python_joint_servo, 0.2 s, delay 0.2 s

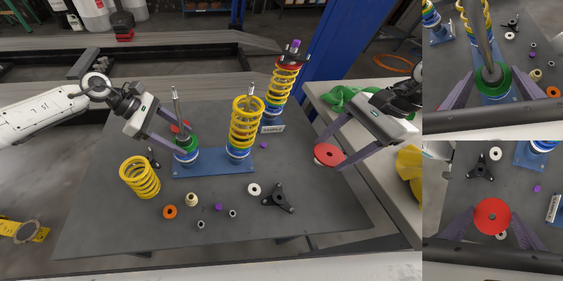R joints 79 79 -82 106 -78 84 -72, 395 -363 875, -3 25 -97, 99 13 0, 83. L joints 69 43 -77 90 -66 63 -63, 476 60 865, -9 -70 -71, -99 13 0, 83. Torso joints 321. Base. Head -3 52. Camera 145 -5 1283, 61 -4 -79, -6 -100 0
right.servo_j([1.382, 1.386, -1.424, 1.843, -1.369, 1.462, -1.260])
right.gripper.move(0.083)
left.servo_j([1.201, 0.754, -1.344, 1.568, -1.159, 1.099, -1.096])
left.gripper.move(0.083)
torso.move(0.321)
base.move(0.000, 0.000, 0.000)
head.move(-0.061, 0.909)

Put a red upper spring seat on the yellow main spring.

right.servo_j([1.519, 1.201, -1.314, 1.799, -1.309, 1.655, -1.066])
right.gripper.move(0.073)
left.servo_j([1.201, 0.755, -1.344, 1.570, -1.160, 1.098, -1.097])
left.gripper.move(0.074)
